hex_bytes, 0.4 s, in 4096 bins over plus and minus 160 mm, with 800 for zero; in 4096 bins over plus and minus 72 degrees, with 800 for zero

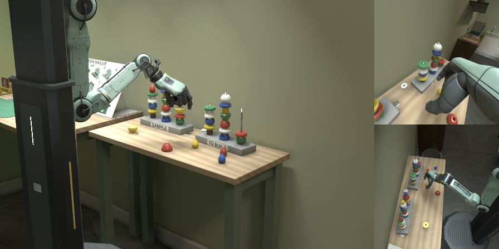R -33 554 2179, 20 91 35, 89 -1 -47, 48, tips 19 10 149, 19 101 150, 7 53 89, -13 48 79. Camera 738, 0 28 96, 100 0 0

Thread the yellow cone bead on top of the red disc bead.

84B3F58537EA7F882B963800800800800800800800800800800800800
